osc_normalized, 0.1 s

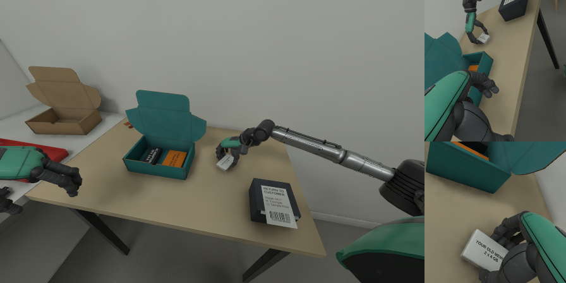R 530 -261 19, -1 0 -100, 84 54 -1, 46, tips 16 15 124, 21 75 125, 4 75 125, -13 75 122, -28 71 109. L 418 213 167, 1 0 -100, -20 98 0, 69, tips 15 -5 124, 24 -89 125, 7 -89 125, -10 -40 66, -22 -39 60. Base. Head -21 29. Camera 167 -32 454, 72 -31 -62, -35 -94 6

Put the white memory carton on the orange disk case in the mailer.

[-0.001, 0.000, 0.111, 0.000, 0.000, 0.000, 0.36, 0.000, 0.000, 0.000, 0.000, 0.000, 0.000, 0.000, 0.000, 0.000, 0.000, 0.000, 0.000, 0.000, 0.000, 0.000, 0.000, 0.000, 0.000, 0.000, 0.000, 0.000, -0.44, 0.000, 0.000, 0.000, 0.000, 0.000, 0.000, 0.000, 0.000, 0.000, 0.000, 0.000, 0.000, 0.000, 0.000, 0.000, 0.000, 0.000, 0.000, 0.000, 0.000]
